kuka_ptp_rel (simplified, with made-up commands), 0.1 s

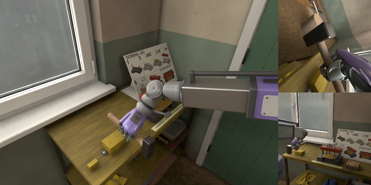R joints 10 76 161 41 -59 -111, 749 -17 850, 37 -11 -92, 23 97 -3, 0, tips 17 47 120, 23 55 121, 5 38 118, -8 29 62, -18 31 57. Torso joints 703. Base. Camera 576 406 1367, 25 -80 -55, -95 -31 3

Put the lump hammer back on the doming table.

PTP_REL {A1 0.02, A2 0.19, A3 10.7, A4 0.39, A5 -3.30, A6 -5.77}
